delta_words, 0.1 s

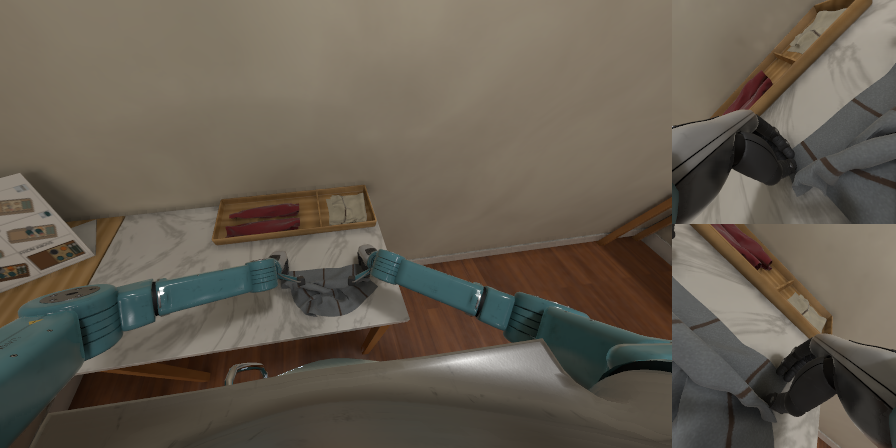R 93 677 335, 0 100 -4, -13 4 99, 30, tips 15 25 125, 21 69 125, 4 69 125. L -167 678 313, 1 100 -7, 13 -7 -99, 2, tips 16 -40 122, 21 -55 124, 4 -58 124. Base. Camera 1534, 0 79 61, 100 0 0

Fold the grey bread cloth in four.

R down 2 tipnear 1 open 1t500500500i500501500m500500500 L down 1 away 1 tipnear 1 tipright 1 open 15t499509501i500492501m500496501 B500500500
